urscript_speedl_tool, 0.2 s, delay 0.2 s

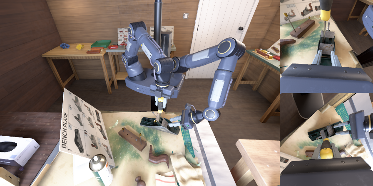R 91 468 523, -1 100 -2, 83 0 -56, 32. L 160 604 511, -77 57 28, 34 0 94, 31. Base. Camera 670, -3 59 80, 100 5 0

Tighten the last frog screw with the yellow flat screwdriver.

speedl(in_tool([0.004, 0.001, 0.003, 0.06, -0.03, 2.07]), a=5) # right
rq_move(254) # right
speedl(in_tool([0.000, 0.000, 0.000, 0.00, 0.00, 0.00]), a=5) # left
rq_move(184) # left
set_base([0.000, 0.000, 0.00])
